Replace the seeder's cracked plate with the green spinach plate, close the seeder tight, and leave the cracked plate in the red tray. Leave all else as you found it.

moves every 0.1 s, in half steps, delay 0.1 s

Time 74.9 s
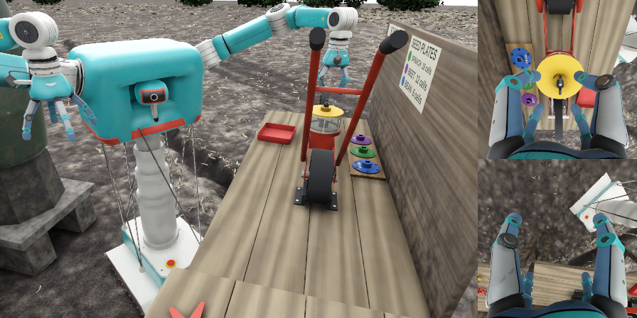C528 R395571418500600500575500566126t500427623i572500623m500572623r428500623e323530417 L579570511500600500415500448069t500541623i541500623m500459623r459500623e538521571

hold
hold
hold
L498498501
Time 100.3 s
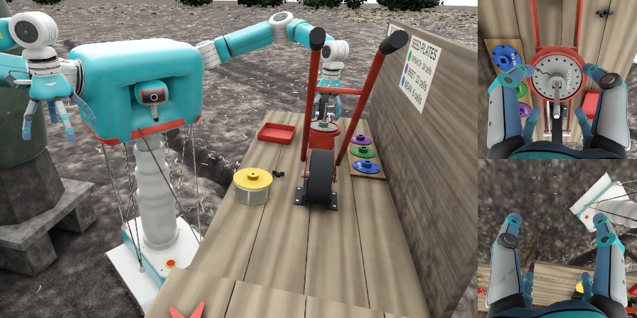C528 R394571418500600500575500566126t500427623i572500623m500572623r428500623e323530417 L577597515500600500415500448088t500554624i549500623m500453623r451500623e542529576

L500524500t500492500i488500500m500512500r512500500
L499522503t500491500i488500500m500512500r512500500
L499520503t500491500i488500500m500512500r512500500
L498512501t500490500i488500500m500512500r512500500
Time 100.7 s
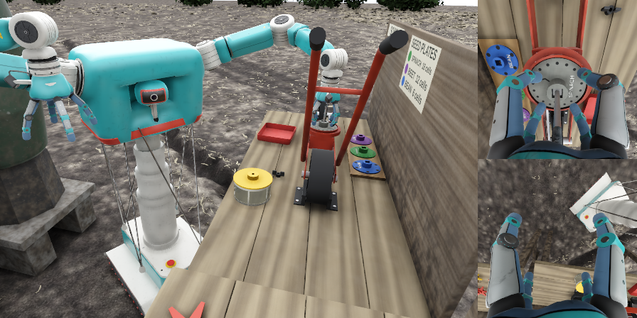C528 R394571418500600500575500566126t500427623i572500623m500572623r428500623e323530417 L577603515500600500415500448064t500544624i536500623m500467623r464500623e542531576

Lt500488500i488500500m500512500r512500500
Lt500487500i488500500m500505500r512500500
Lt500487500i494500500m500506500r506500500
Lt500487500i495500500r505500500
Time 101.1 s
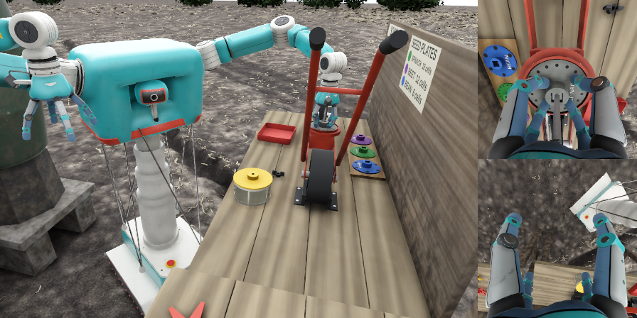C528 R394571418500600500575500566126t500427623i572500623m500572623r428500623e323530417 L577604515500600500415500448039t500530624i523500624m500477623r477500624e542531576

Lt500498499i494500498m500506498r505500498
Lt500497497i487500494m500513494r512500494
Lt500493494i480500489m500519490r519500490
Lt500491495i479500489m500519490r519500490
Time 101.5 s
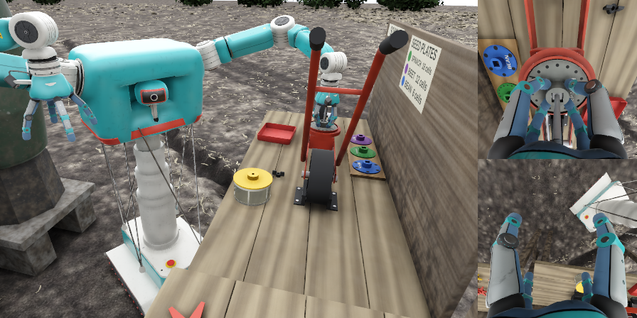C528 R395571418500600500575500566126t500427623i572500623m500572623r428500623e323530417 L577604515500600500415500448030t500524622i522500624m500480623r480500623e542531576

Lm500517491
Lr517500492
hold
L498492501
L498474501
L496450501t500494498i483500492m500513494r514500494e492478503
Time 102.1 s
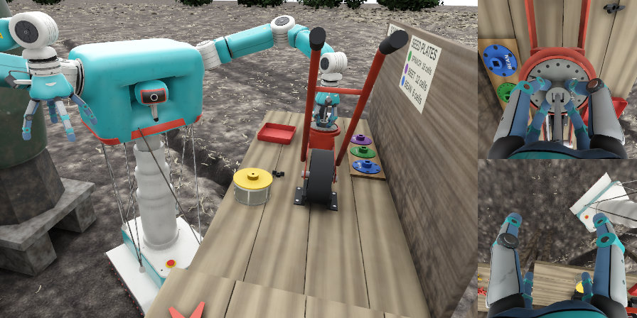C528 R395571418500600500575500566126t500427623i572500623m500572623r428500623e323530417 L578603515500600500415500448029t500524621i521500623m500481622r481500622e542531576

L496430501t500496499i486500494m500510496r511500496e489468504
L496418501t500495498i485501493m500511495r512501495e489472506
L498412501t500495498i486501494m500510496r511501495e491476503
L499412503t500493497i484501493m500512495r513501494e489476504
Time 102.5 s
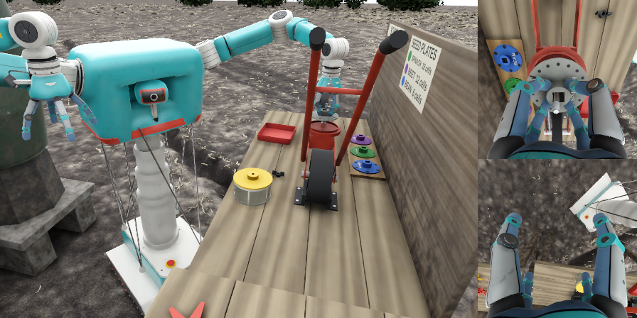C528 R394571418500600500575500566126t500427623i572500623m500572623r428500623e323530417 L577588515500600500415500448029t500525622i521500623m500482622r480500622e540525577

L492426513t500492497i483501492m500513494r515501493e490478512
L483446529t500490496i481501491m500515493r517501492
L471472557i481501491r517501492
L462494577i481501490r516501492
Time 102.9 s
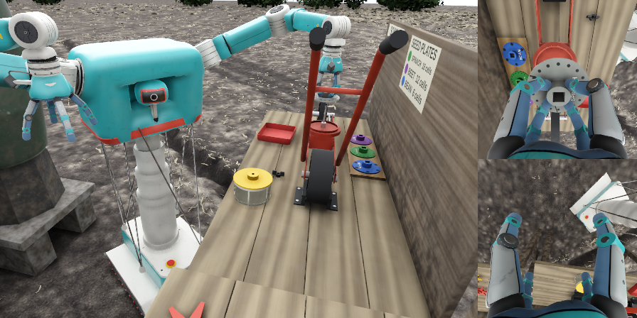C528 R394571418500600500575500566126t500427623i572500623m500572623r428500623e323530417 L575575519500600500415500448029t500525622i521500623m500482622r481500622e537521584

L454518586i481502490r516502492
L453536587i481502490r516502492
L454550584t500492496i483502492m501512494r514502493
L457556581t500493497i485502493m501510495r512502494
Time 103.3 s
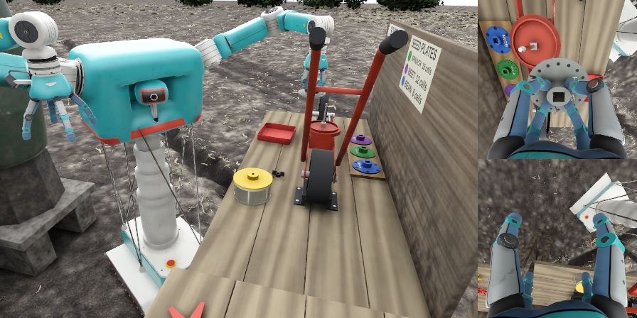C528 R394571418500600500575500566126t500427623i572500623m500572623r428500623e323530417 L565580537500600500415500448029t500525622i521500623m500483622r481500622e532527605

L458562579t500495497i487503494m501508496r510503495
L459564576t500494498i487503494r510503495
L462568573i486503494r511503495
L464572570i486503494r511503495
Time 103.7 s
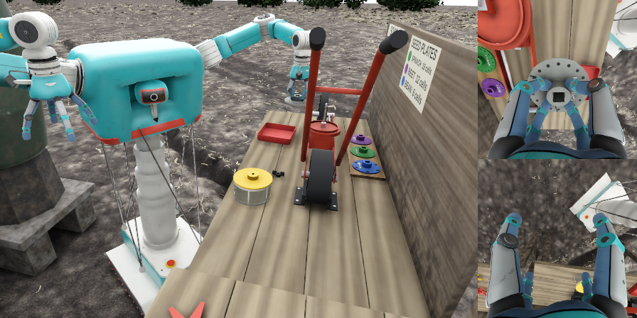C528 R394571418500600500575500566126t500427623i572500623m500572623r428500623e323530417 L556594554500600500415500448029t500525622i521500623m500482622r481500622e524534621

L465574568i486503494m501508497r511503496e457532553
L466576565i486503494m501508497r511503496
L468578560i486503494m501508497r511503496
L471576555i486503494m501508497r511503495
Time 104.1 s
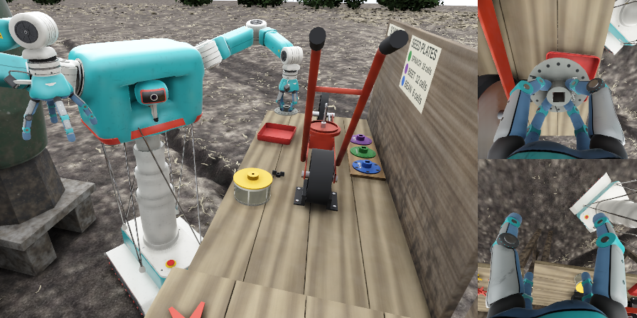C528 R394571418500600500575500566126t500427623i572500623m500572623r428500623e323530417 L549611568500600500415500448030t500525622i521500623m500482622r481500622e515539631

L479562542t500492497i484504493m501510496r513504494
L485550529t500491496i483504491m501512494r515504492
L493540515t500492497i484504493m501510496r513504494e507486491
L498532505t500494498i486504494m501507497r511504495e517482483
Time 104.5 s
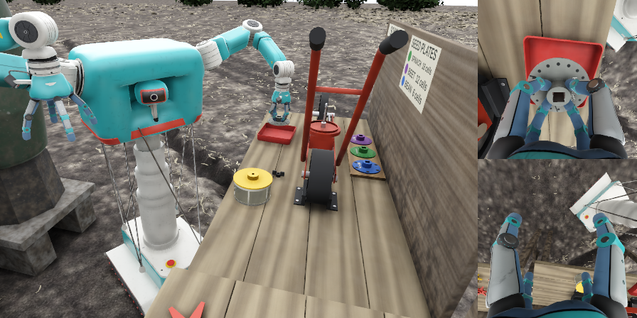C528 R394571418500600500575500566126t500427623i572500623m500572623r428500623e323530417 L544624576500600499415499448029t500525622i521500623m500482622r481500622e513538633

L500516500502500499500i486504494m501507497r510504496
Li486504494m501507497r510504496
Lt500493497i486504494m501507497r510504495
Li486504494m501507497r511504495
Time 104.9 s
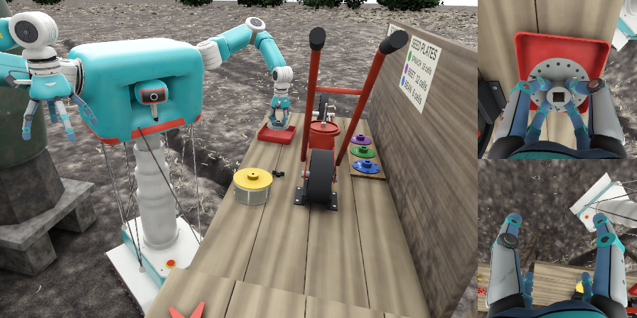C528 R394571418500600500575500566126t500427623i572500623m500572623r428500623e323530417 L544628576500600500414500448029t500525622i521500623m500482622r481500622e515537631

Li486504494m501507497r511504495
Li486504494m501507497r511504495
L499500503i486504493m501507497r511504495
L500516506i486504493m501507497r511504495
L501532508i486505493m501507497r511505495
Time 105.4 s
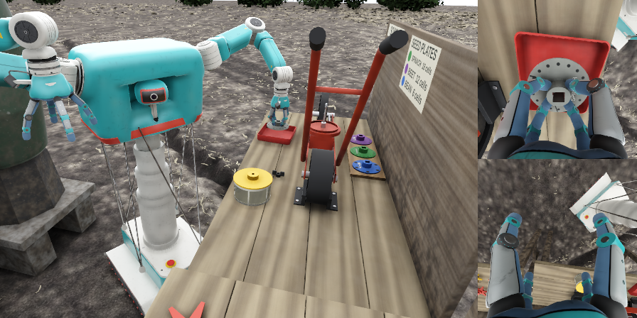C528 R394571418500600500575500566126t500427623i572500623m500572623r428500623e323530417 L544628577500600500414500448029t500525622i521500623m500482622r481500622e515537631

L500536506i486505494m501507497r511505495
L499532503i486505494m501507497r511505495e520492480
L500526500t500493497i486505494m501507497r511505495e520492480
L500522500i486505494m501506497r511505495e517498483
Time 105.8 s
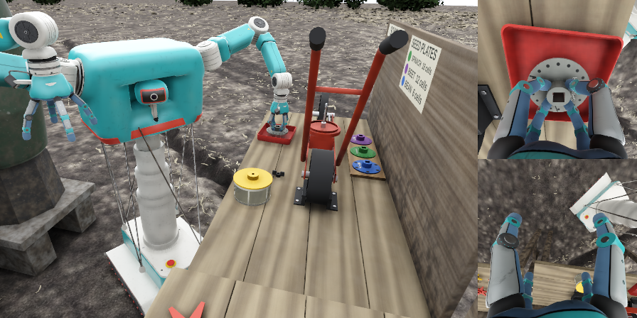C528 R394571418500600500575500566126t500427623i572500623m500572623r428500623e323530417 L544636578500600500414500448029t500525622i521500623m500482622r481500622e520536626

L500516500499500498500i486505494m501506497r511505495e512500487
L498516501i486505494m501506497r511505495
L500508500i486505494m501506497r511505495
L501502502i486505494m501507497r511505495
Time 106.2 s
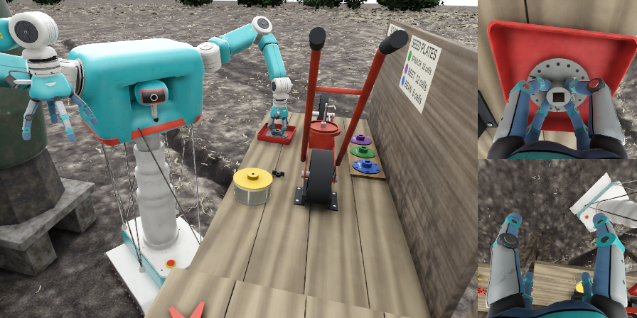C528 R394571418500600500575500566126t500427623i572500623m500572623r428500623e323530417 L544640577500600500414500448029t500524621i521500622m500482622r480500622e522536624

Lt500491497i484505493m501509497r513505494
Lt500490497i482505492m501511496r515505493
Lt500492497i486503494m501509496r512503495
L498500501t500497499i495501499m500503499r504501499
L498498501t500501500i501500500m500499500r499500500
Lt500502500i502500500m500497500r498500500
L501498502t500503500i503500500m500496500r497500500
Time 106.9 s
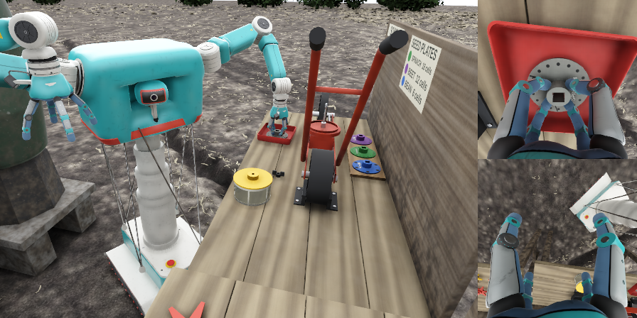C528 R394571418500600500575500566126t500427623i572500623m500572623r428500623e323531417 L544640577500600500415500448032t500526622i523500623m500480622r479500622e522536624

Lt500504500i504500500m500496500r496500500
L500492500t500507500i510500500m500490500r490500500
L498470501t500506501i512500500m500490501r490500501
L498442501t500502501i507500500
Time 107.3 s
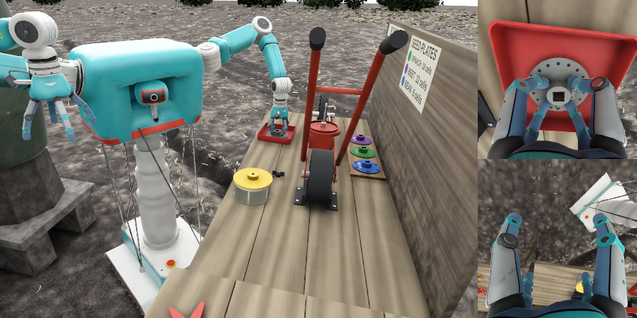C528 R395571418500600500575500566126t500427623i572500623m500572623r428500623e323531417 L544638577500600500414500448047t500532622i530500623m500472622r472500622e520535626

L498414501t500500501m500495501
L498394501e445498543
L498386501e446504540
L498386501499500503500e458506530
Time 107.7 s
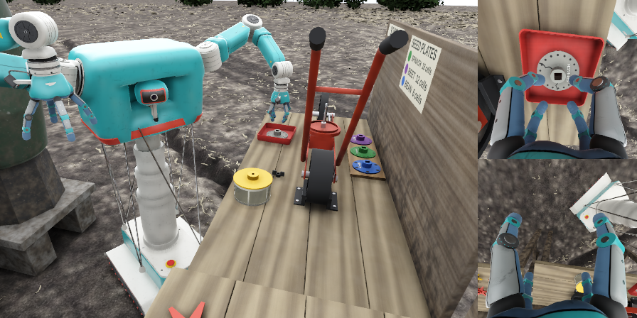C528 R394571418500600500575500566126t500427623i572500623m500572623r428500623e323530417 L544617577501600500415501448051t500532623i533500623m500468623r468500623e509534634

L498388501e468504522
L498394501e478504514
L498418501
L500442500
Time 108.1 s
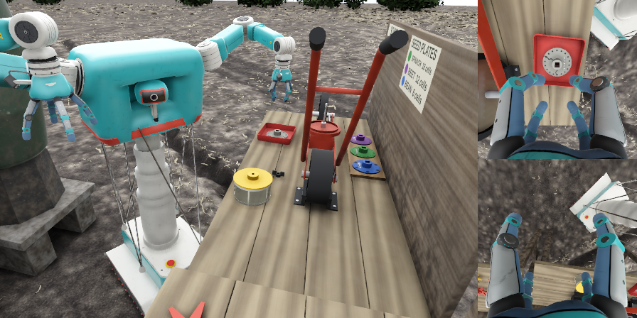C528 R394571418500600500575500566126t500427623i572500623m500572623r428500623e323530417 L544595578500600500415500448051t500532623i533500623m500468623r468500623e504535638

L500468500500500500500
hold
hold
hold
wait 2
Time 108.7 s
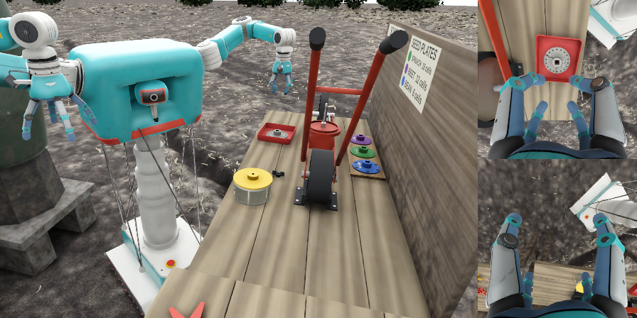C528 R394571418500600500575500566126t500427623i572500623m500572623r428500623e323530417 L544592578500600500415500448051t500532623i533500623m500468623r468500623e503535638

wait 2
B504500500
L500498500 B515500498
L504500499 B529500494
B542499485
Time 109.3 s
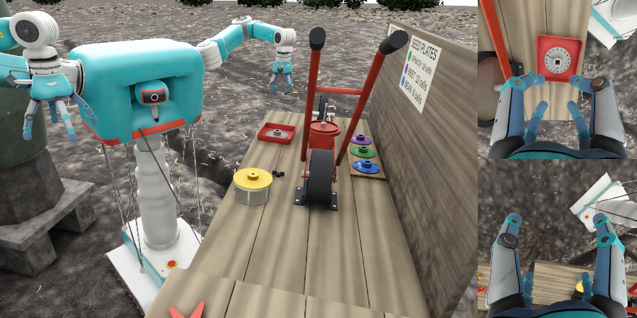C528 R398571416501600499575500567126t500427623i572500623m500572623r428500623e329530412 L546591577500600499415500447051t500532623i533500623m500468623r468500623e507535634

B551498480
B554497478
L498498501 B553496480
B547496485
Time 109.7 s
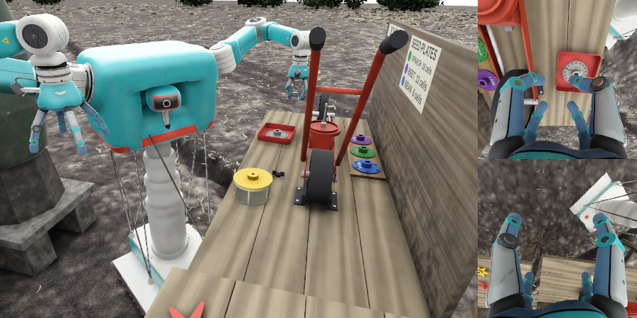C528 R410571399500600500577500564126t500427623i572500623m500572623r428500623e340530399 L563592555500600500413500450051t500532623i533500623m500468623r468500623e527535613

B536495492
B522495498
hold
hold
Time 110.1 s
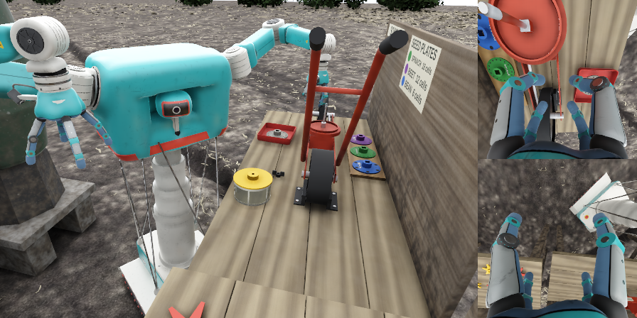C528 R414571390500600500579500561126t500427623i572500623m500572623r428500623e343530393 L573592540500600500412500453051t500532623i533500623m500468623r468500623e535535603

hold
hold
hold
hold
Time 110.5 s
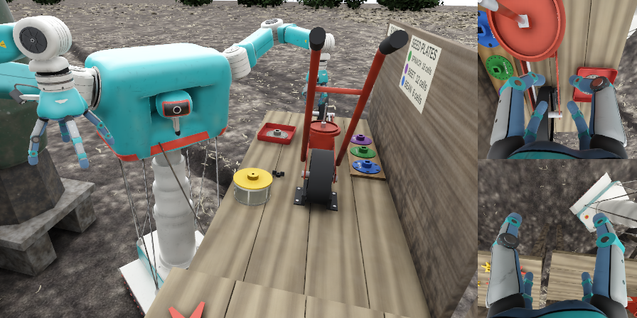C528 R416571389500600500578500562126t500427623i572500623m500572623r428500623e344530392 L573592541500600500412500452051t500532623i533500623m500468623r468500623e535535604

hold
hold
hold
L523502492 B500500500
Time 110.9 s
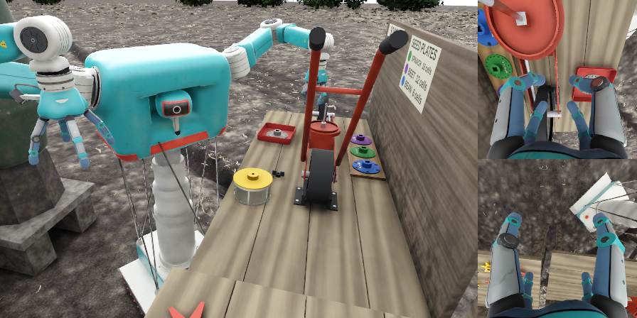C528 R415571390500600500578500562126t500427623i572500623m500572623r428500623e344530392 L572592542500600500412500452051t500532623i533500623m500468623r468500623e534535604

L547508483
L570516475500498500500
L584524472
L592530473500498500500
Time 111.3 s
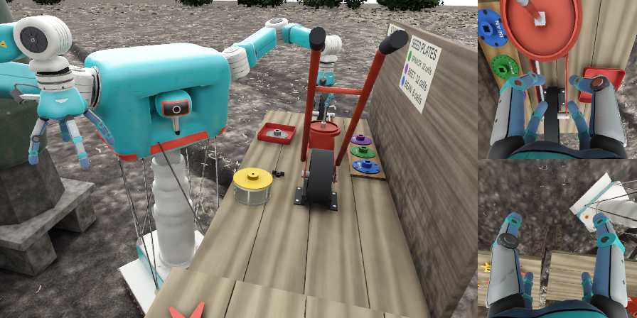C528 R415571390500600500578500562126t500427623i572500623m500572623r428500623e344530392 L583595538500600500413500451051t500532623i533500623m500468623r468500623e544533596

L593532480
L592536484499498498500
L592542484499496498500
L589544487
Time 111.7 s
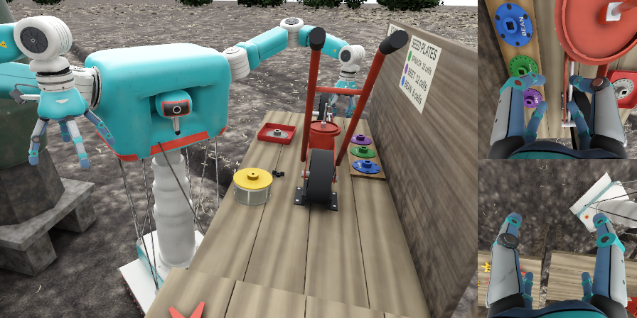C528 R415571390500600500578500562126t500427623i572500623m500572623r428500623e344530392 L604603534499600500413499450051t500532623i533500623m500468623r468500623e557534583

L587548492
L582552496499498498500
L571556498
L551550501501498497500
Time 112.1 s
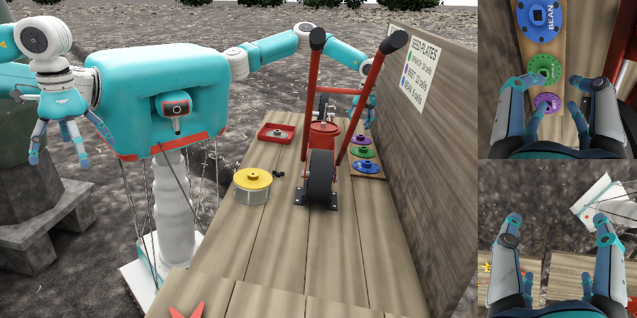C528 R415571390500600500578500562126t500427623i572500623m500572623r428500623e344530392 L622615532499600500414499448051t500532623i533500623m500468623r468500623e566540569

L530542502e518516462
L515536501e510512475
L506528500
L499518503
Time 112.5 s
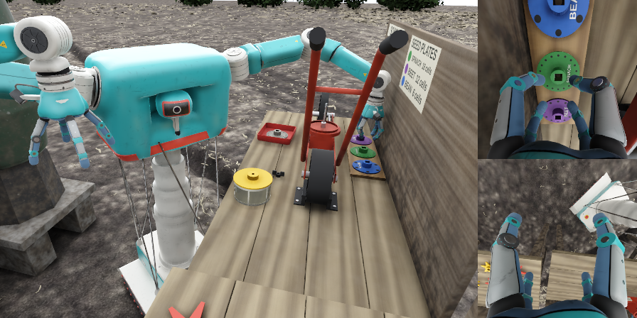C528 R415571390500600500578500562126t500427623i572500623m500572623r428500623e344531392 L628624532500600500415500448051t500532623i533500623m500468623r468500623e569543563

hold
L498496501
hold
hold
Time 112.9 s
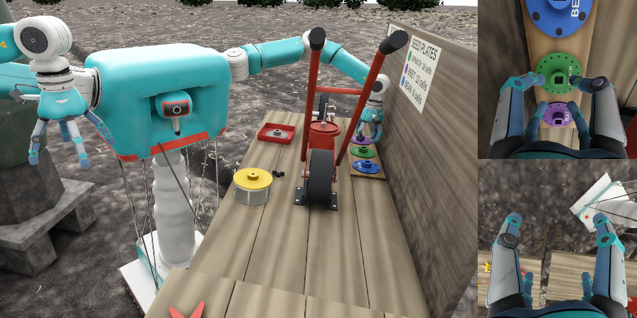C528 R415571390500600500578500562126t500427623i572500623m500572623r428500623e344531392 L628626532500600500415500448051t500532623i533500623m500468623r468500623e569543563

hold
hold
hold
L498496501
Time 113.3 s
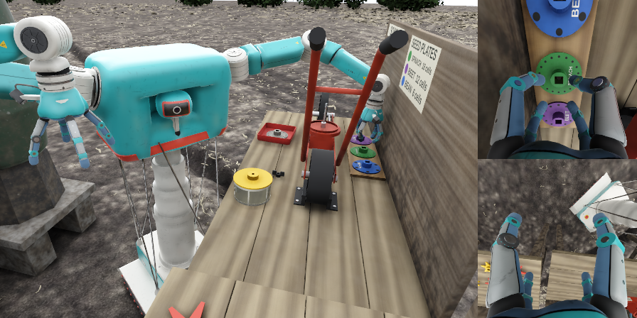C528 R415571390500600500578500562126t500427623i572500623m500572623r428500623e344531392 L628626532500600500415500448051t500532623i533500623m500468623r468500623e569543563

hold
hold
hold
L496516499
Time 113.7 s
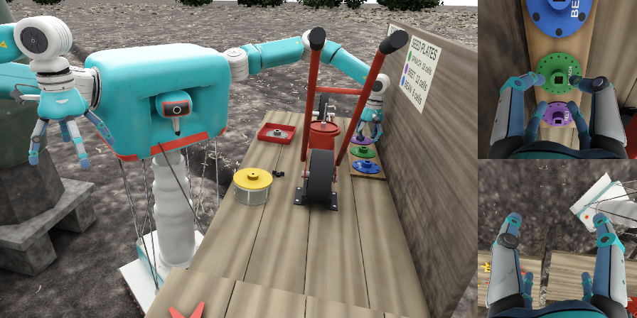C528 R415571390500600500578500562126t500427623i572500623m500572623r428500623e344531392 L628626532500600500415500448051t500532623i533500623m500468623r468500623e569543564

L491534499
L493542498
L497538499
L498532501
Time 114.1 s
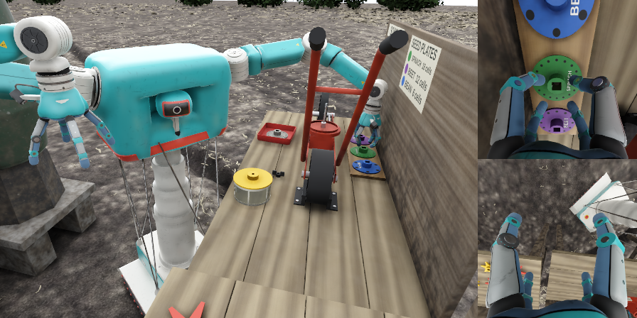C528 R415571390500600500578500562126t500427623i572500623m500572623r428500623e344531392 L627633532500600500415500448051t500532623i533500623m500468623r468500623e570547562

L500524500
L501514502
hold
L498498501
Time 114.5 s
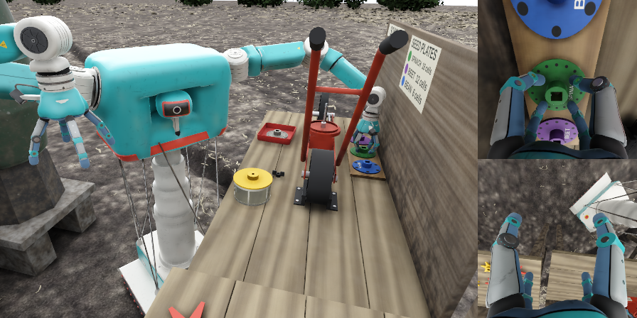C528 R415571390500600500578500562126t500427623i572500623m500572623r428500623e344531392 L627638532500600500415500448051t500532623i533500623m500468623r468500623e571549561

hold
Lt500496500i497500500m500505500r504500500
Li496500500r505500500
Lt500496500m500506500r505500500
Lt500496500i496500501m500506500r505500500
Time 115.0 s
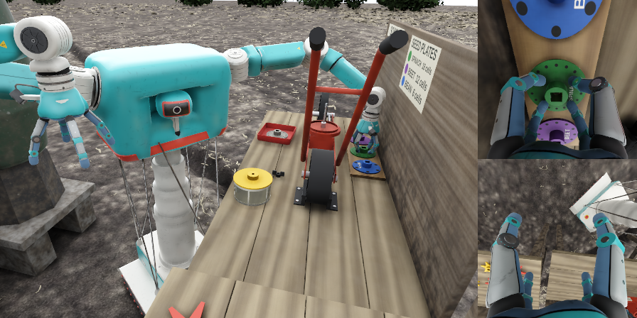C528 R415571390500600500578500562126t500427623i572500623m500572623r428500623e344531392 L627638532500600500415500448044t500529623i531500623m500471623r471500623e571548561

Lt500496501i496500501m500506500r505500500
Lt500496500i496500500m500506500r505500500
Lt500495500i494500500m500506500r505500500
Lt500494500i494500500m500506500r505500500
